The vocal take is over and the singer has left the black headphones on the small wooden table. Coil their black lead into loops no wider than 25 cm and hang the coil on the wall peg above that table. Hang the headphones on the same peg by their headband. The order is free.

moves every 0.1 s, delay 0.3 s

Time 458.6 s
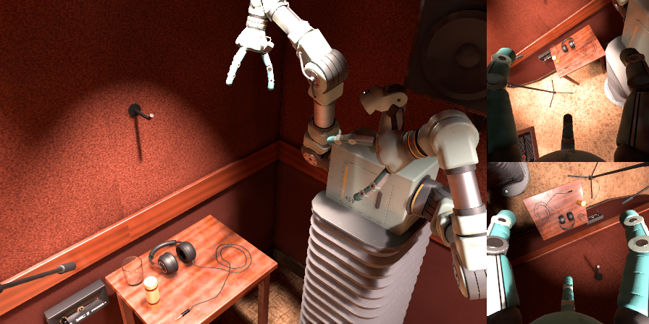C533 R501621551478595480403479507142t500418647i571541647m429541647e556602522 L566635459445562556572501570142t500582647i571459647m429459647e617658396

R501499502 L501499502
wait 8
R500500501t500501500i499500500m501500500
R496501500t500509500i492496500m508496500
R491503499t500512500i490494500m510494500
R485506498t500511500i491494500m509494500 L500499501
R483508498t500508499i491495499m509495499
R487506499t500506500i491495500m509495500
Rt500505500i491495500m509495500
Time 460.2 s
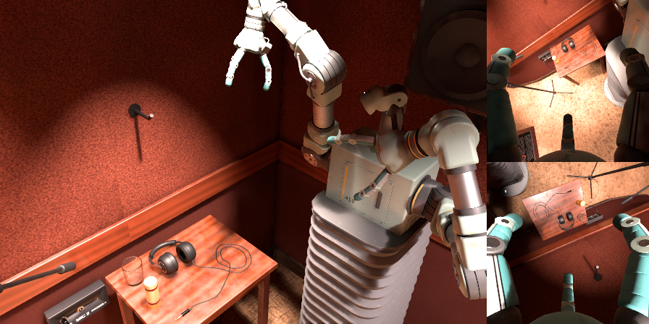C533 R498622550478595480403479507125t500430647i561535647m439535647e553603521 L566635459445562556572501570142t500582647i571459647m429459647e617658396

Rt500506500i490494500m510494500
Rt500507500i490494500m510494500
Rt500508500i490494500m510494500
R501499501t500508500i490494498m510494498
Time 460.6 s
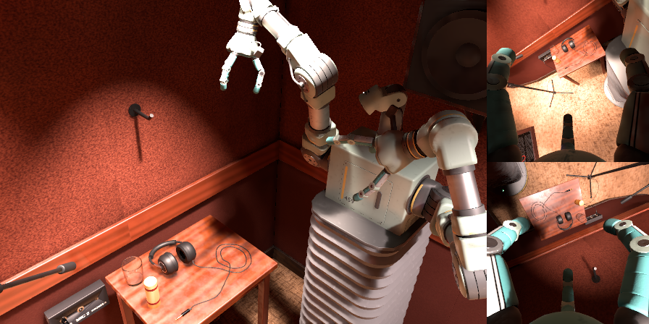C533 R495624549478595480403479507106t500436647i551530647m449530647e550604519 L565635459445562556572501570142t500582647i571459647m429459647e617658396

Rt500508500i490494494m510494494
Rt500508500i490494490m510494490
Rt500508500i489494488m511494488
R501498502t500512494i490494492m510494492
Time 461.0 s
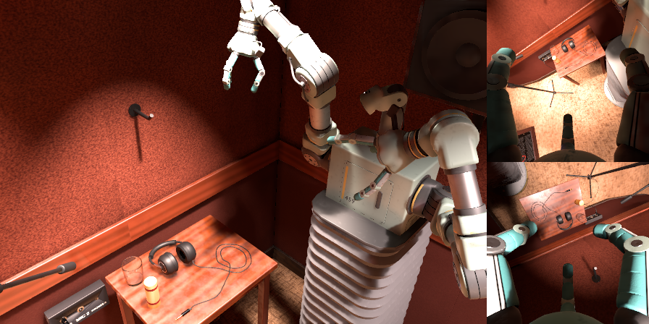C533 R495624549478595480403479507076t500447647i537521645m463521645e550604519 L566635459445562556572501570142t500582647i571459647m429459647e617658396

Rt500512490i492495495m508495495
Rt500512488i498499499m502499499
Rt500511491i497498499m503498499
Rt500509495i498499500m502499500
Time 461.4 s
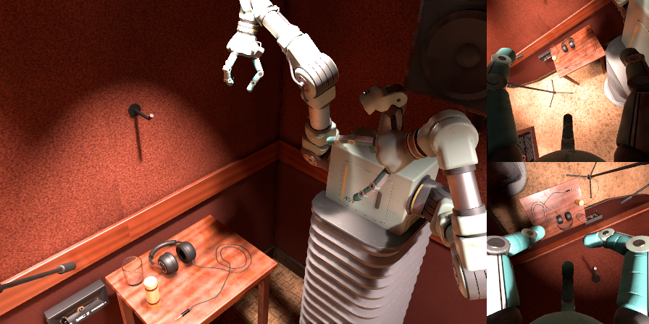C533 R495624549478595480403479507048t500461641i525514633m475514633e550604519 L566635459445562556572501570142t500582647i571459647m429459647e617658396

Rt500507498
R500501501t500499502i493496496m507496496
R501505501t500495502i499500500m501500500e498506498 L501504502e500506500
R501512502t500501500i501501501m499501501e499514499 L501512502e500514500
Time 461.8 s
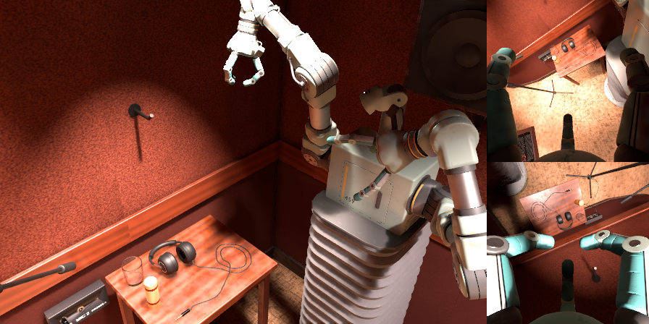C533 R495624549478595480403479507036t500474633i522513633m478513633e550604520 L566635459445562556572501570142t500582647i571459647m429459647e617658396

R501521502e498522499 L501521502e500523499
R501528501e497528496 L501528501e500529499
R500529501t500502499e496529495 L500529501e500531498
R500526501e497527497 L500526501e500528499
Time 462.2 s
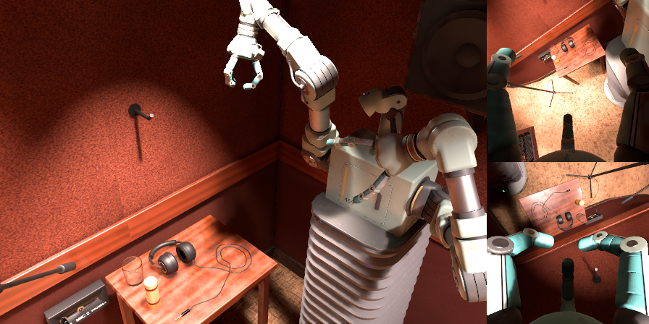C533 R495628549478595480403479507034t500473633i521512633m479512633e550608519 L566639459445562556572501570142t500582647i571459647m429459647e617662396

R501523502e498525499 L501522501e500525500
R501522502e499525500 L501522502e500524500
R502523502e499525499 L501523502e500525500
R501522502e499525500 L501523502e500525500
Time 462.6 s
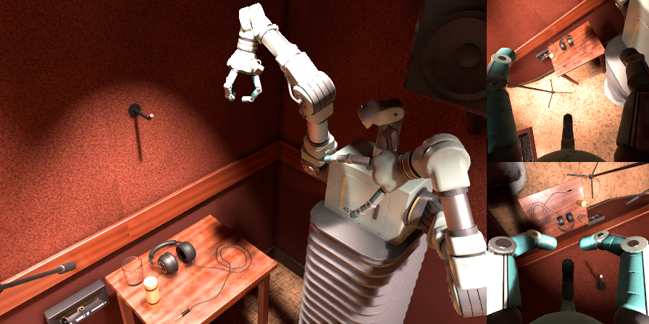C533 R495639549478595480403479507034t500475633i521513633m479513633e549618518 L566650459445562556572501570142t500582647i571459647m429459647e617672396

R501521501e499524501 L501521501e499523501
R500516501e501522505 L501516501e499519502
Re500514504
hold
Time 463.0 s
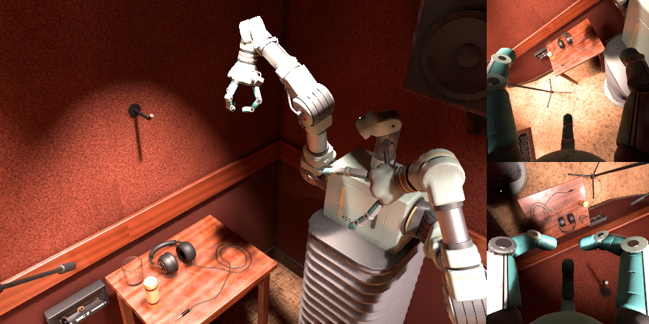C533 R495648549478595480403479507034t500475633i521513633m479513633e549627518 L566659459445562556572501570142t500582647i571459647m429459647e617681396

R501499502
hold
hold
L500500501
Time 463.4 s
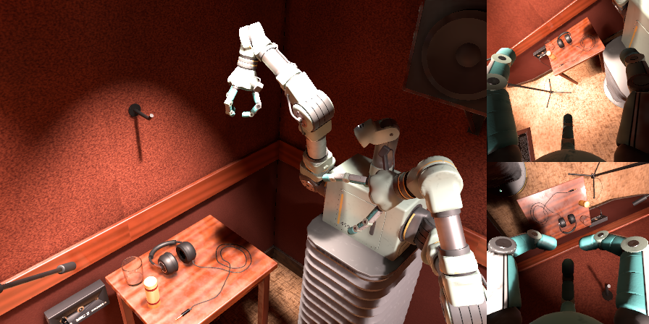C533 R495650549478595480403479507034t500475633i521513633m479513633e550630520 L566661459445562556572501570142t500582647i571459647m429459647e617683396

hold
R501500503
R500501505501501499500
R499503509502503498500
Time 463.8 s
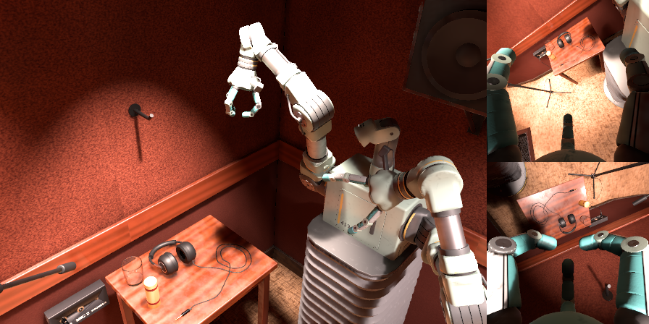C533 R495650549478595480403479507034t500475633i521513633m479513633e550631519 L566661459445562556572501570142t500582647i571459647m429459647e617684396

R498506514504505497500
R498508519505507496500
R499510523507509494500
R500511528509511493500
